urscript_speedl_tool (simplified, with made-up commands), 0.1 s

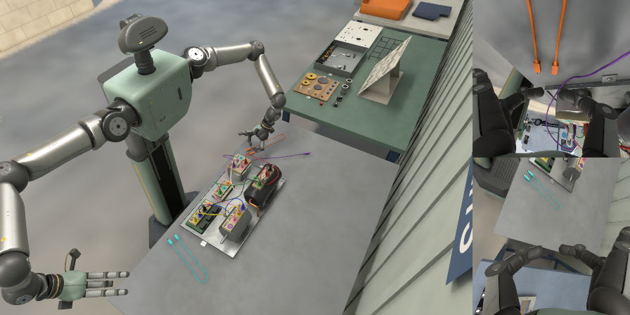R -430 925 314, 49 82 30, 87 -47 -14, 22, tips 0 -20 129, 23 103 129, 0 19 131, -23 102 129. L 42 1203 1123, -47 86 -18, 50 10 -86, 21, tips 0 21 129, 23 -100 131, 0 -18 131, -23 -103 129. Base. Camera 1247, -3 75 66, 100 4 0

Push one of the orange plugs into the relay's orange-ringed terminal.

right: speedl(in_tool([0.000, 0.000, 0.000, 0.00, 0.00, 0.00]), a=5)
right: rq_move(211)
right: set_thumb([0.000, 0.000, 0.000])
right: set_index([0.000, 0.000, 0.000])
right: set_middle([0.000, 0.000, 0.000])
right: set_ring([0.000, 0.000, 0.000])
left: speedl(in_tool([0.030, -0.002, 0.035, 0.00, 0.00, 0.00]), a=5)
left: rq_move(213)
left: set_thumb([0.000, 0.000, 0.000])
left: set_index([0.000, 0.000, 0.000])
left: set_middle([0.000, 0.000, 0.000])
left: set_ring([0.000, 0.000, 0.000])
set_base([0.000, 0.000, 0.00])
